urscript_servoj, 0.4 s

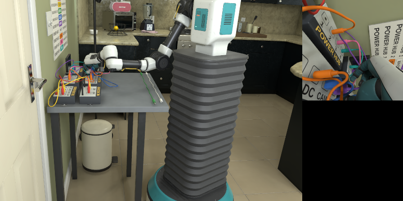R joints 21 7 76 -53 -76 29, 493 -440 934, -26 -62 -74, 79 -58 21, 17, tips 15 24 125, 15 69 126, 6 44 75, -10 40 66, -22 39 60. Torso joints 415. Base. Camera 1111 1053 1338, -55 -76 -34, -82 56 6
servoj([0.3656, 0.1180, 1.3205, -0.9316, -1.3317, 0.4983])
rq_move(209)
set_thumb([0.015, 0.024, 0.125])
set_index([0.015, 0.069, 0.126])
set_middle([0.006, 0.044, 0.075])
set_ring([-0.010, 0.040, 0.066])
set_little([-0.022, 0.039, 0.060])
set_torso([0.415])
set_base([0.000, 0.000, 0.0000])

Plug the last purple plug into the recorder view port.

servoj([0.3566, 0.1221, 1.3367, -0.9262, -1.3363, 0.4925])
rq_move(210)
set_index([0.015, 0.070, 0.125])
set_middle([0.006, 0.043, 0.075])
set_little([-0.021, 0.039, 0.060])
set_base([0.000, 0.000, -0.0002])
